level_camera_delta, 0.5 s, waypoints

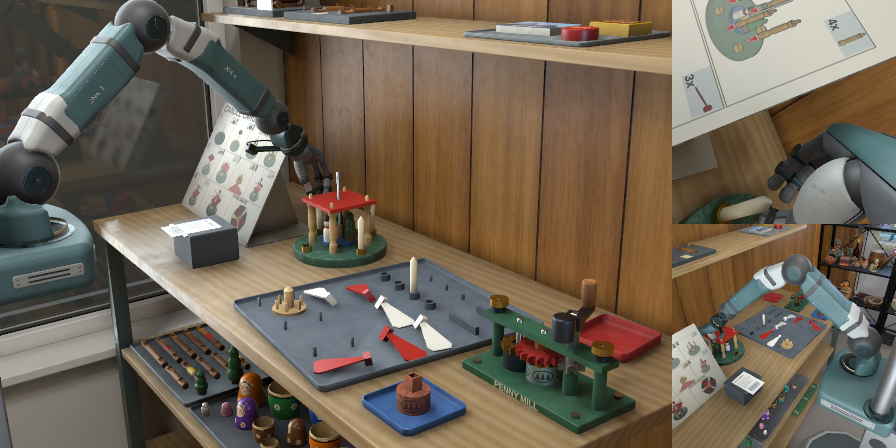R -57 522 1816, 20 98 -6, 52 -5 85, 17, tips 14 31 124, 24 64 125, 6 63 125. Base. Camera 637, -1 31 95, 100 3 0

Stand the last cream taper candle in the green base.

R497442425497499489505t501497500i500501500m500502500 B500500500
